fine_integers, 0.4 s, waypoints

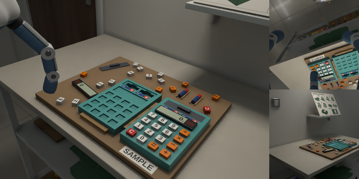R 329 -181 1082, -1 0 -100, 66 75 -1, 110, tips 0 -65 147, 54 31 147, -54 31 147. Base. Camera 310 -471 1252, 54 64 -55, 78 -62 5
32909,-18055,108178,-11093,-29280,71,11014,0,-6544,14679,5354,3104,14686,-5355,3100,14687,0,0,0

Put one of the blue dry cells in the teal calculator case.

40179,-13987,103357,-21295,-23133,-1,7935,0,-5320,14669,3744,2145,14676,-3745,2142,14677,-4,-2,0
